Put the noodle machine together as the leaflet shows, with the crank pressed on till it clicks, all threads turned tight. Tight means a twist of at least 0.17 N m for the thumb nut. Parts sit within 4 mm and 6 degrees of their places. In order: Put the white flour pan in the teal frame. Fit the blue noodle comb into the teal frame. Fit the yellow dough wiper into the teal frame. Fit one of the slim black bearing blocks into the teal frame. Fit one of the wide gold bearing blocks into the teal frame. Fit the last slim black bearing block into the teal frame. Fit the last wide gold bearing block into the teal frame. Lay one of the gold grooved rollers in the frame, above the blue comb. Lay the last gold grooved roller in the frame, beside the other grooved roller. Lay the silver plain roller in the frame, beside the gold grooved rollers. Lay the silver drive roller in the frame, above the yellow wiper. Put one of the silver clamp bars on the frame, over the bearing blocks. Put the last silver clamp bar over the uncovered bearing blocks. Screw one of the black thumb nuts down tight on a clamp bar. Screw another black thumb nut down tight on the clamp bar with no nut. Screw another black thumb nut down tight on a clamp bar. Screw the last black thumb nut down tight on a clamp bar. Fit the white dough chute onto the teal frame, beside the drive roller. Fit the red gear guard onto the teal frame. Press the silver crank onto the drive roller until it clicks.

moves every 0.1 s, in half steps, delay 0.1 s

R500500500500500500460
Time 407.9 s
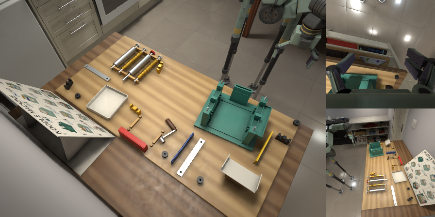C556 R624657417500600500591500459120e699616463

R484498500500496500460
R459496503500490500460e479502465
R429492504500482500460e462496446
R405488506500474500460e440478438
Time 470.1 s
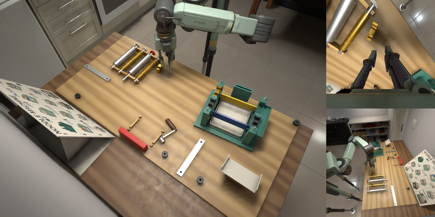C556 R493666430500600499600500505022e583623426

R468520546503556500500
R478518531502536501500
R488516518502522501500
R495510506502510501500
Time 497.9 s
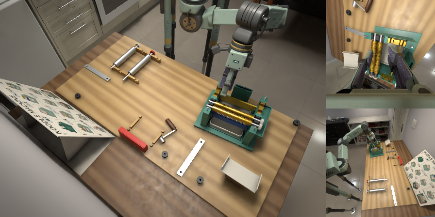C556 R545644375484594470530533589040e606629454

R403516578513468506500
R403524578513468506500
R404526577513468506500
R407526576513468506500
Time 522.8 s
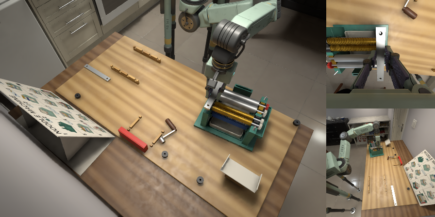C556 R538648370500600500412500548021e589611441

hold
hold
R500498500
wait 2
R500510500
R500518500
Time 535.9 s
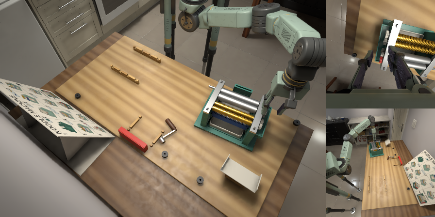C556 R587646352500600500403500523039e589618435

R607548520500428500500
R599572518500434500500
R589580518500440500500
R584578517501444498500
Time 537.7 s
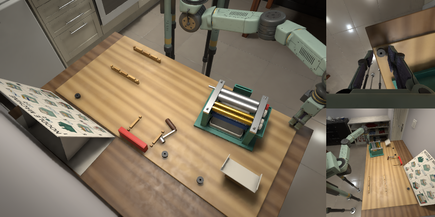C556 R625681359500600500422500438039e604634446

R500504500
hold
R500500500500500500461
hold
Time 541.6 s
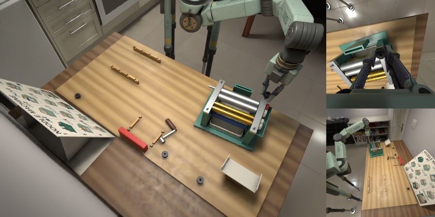C556 R587650370500600500572500430023e601613456

R500510500500466500500
R500508500500472500500
R500504500500484500500
hold
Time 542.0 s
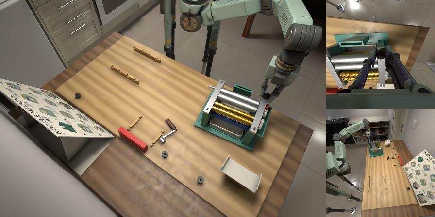C556 R587651370500600500586500449023e601612457

hold
R500504500500546500500
R500504500500592500500
R500504500500612500500
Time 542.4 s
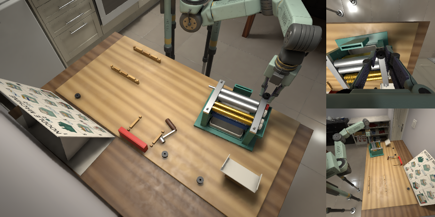C556 R587651370500600500579500439023e601613456

R500504500500612500500
R500504500500612500500e509530489
R501504498500616500500
R501504498500616500500
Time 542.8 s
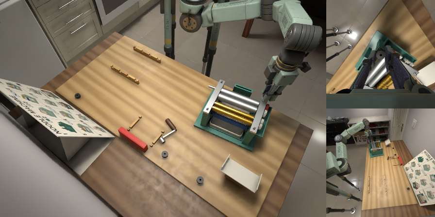C556 R587651370500600500499500400023e603618455

R501504498500614500500e503508497
R500504500500612500500e502498501
R500504500500614500500
R498504499500614500500
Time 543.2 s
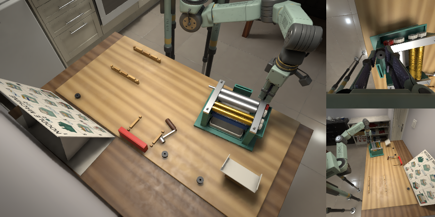C556 R587651370500600500432500427023e603620454

R498504499500614500500e499496502
R498504499500614500500
R498504499500612500500e500504497
R498504499500614500500e497494500
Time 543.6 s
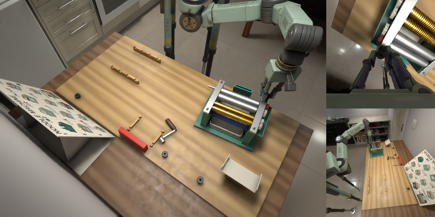C556 R587651370500600500401500511023e604621453

R498504499500616500500
R498502499500612500500
R498502499500614500500e500496500
R497502500500612500500
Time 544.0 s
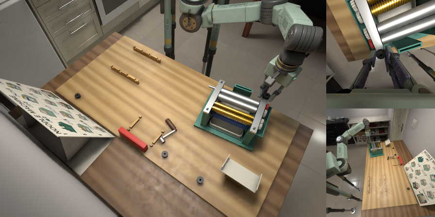C556 R587651370500600500443500582023e603622453

R499502502500612500500
R499502502500614500500e500500500
R499502502500612500500e497490503
R499502502500612500500
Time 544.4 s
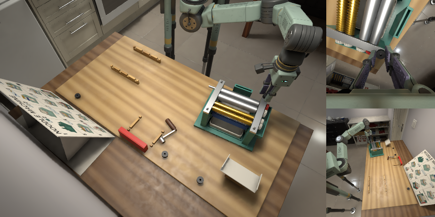C556 R587651370500600500522500597023e603621453

R499502502500614500500e502500501
R499502502500614500500e499492504
R500502500500612500500
R500502500500612500500
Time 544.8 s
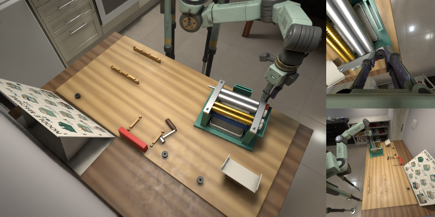C556 R587651370500600500588500548023e603620454

R500502500500602500500
R500502500500564500500
hold
hold
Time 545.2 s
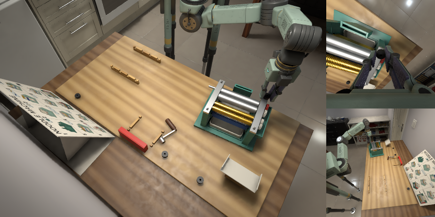C556 R587651370500600500599500490023e604623452

hold
R500502500500450500510
R500502500500400500507
R500502500500380500500
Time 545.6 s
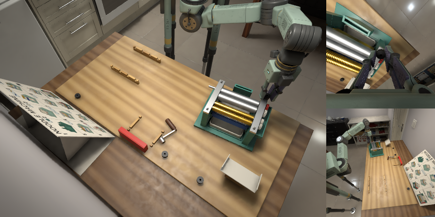C556 R587651370500600500599500514025e604623453

R500500500500378500500
R500498500500378500500
R501500498500380500500e491470508
R501500498500380500500
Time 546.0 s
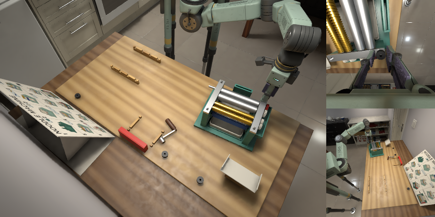C556 R586651370500600500551500586030e603619454

R502500501500378500500
R500500500500382500500
R500500500500380500500e497492503
R500500500500380500500
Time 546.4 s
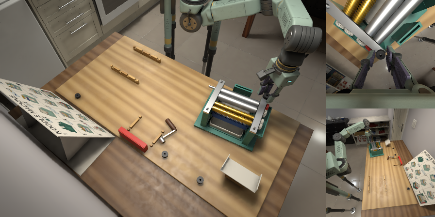C556 R587651370500600501463499593030e601613456

R500500500500380500500e502502501
R500498500498380499500e503504500
R500500500498380499500e500498503
R502500501500380500500e502502501
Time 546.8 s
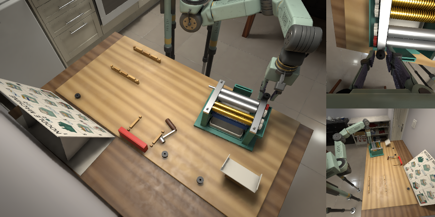C556 R587651370500600500408500540030e601613456

R502500501500380500500e503504500
R500500500500382500500e503506500
R500500500500380500500
R500500500500380500500e502504501
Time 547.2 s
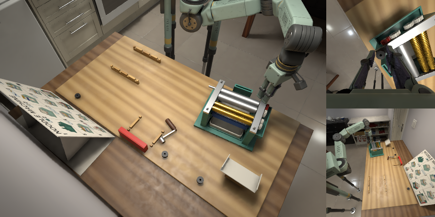C556 R587651370500600500417500444030e601613456

R500500500500378500500
R500502500500380500500e501504498
R499500502500378500500e502502501
R499500502500380500500e500500500
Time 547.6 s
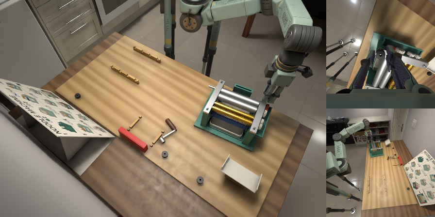C556 R587651370500600500493500400030e601613457

R500500500500398500485e501504498
R500500500500480500500
R500500500500570500500
R501500498500612500500
